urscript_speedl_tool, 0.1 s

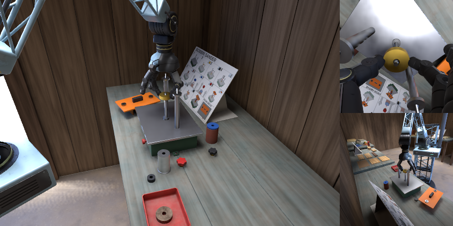R -23 444 904, 0 100 0, -86 0 51, 43, tips 0 -34 175, 30 95 176, 0 32 177, -30 95 177. Camera 663, 0 52 86, 100 1 0

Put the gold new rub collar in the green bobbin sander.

speedl(in_tool([-0.001, 0.000, 0.147, 0.00, 0.00, 0.00]), a=5)
rq_move(207)
set_thumb([0.000, 0.000, 0.000])
set_index([0.000, 0.000, 0.000])
set_middle([0.000, 0.000, 0.000])
set_ring([0.000, 0.000, 0.000])
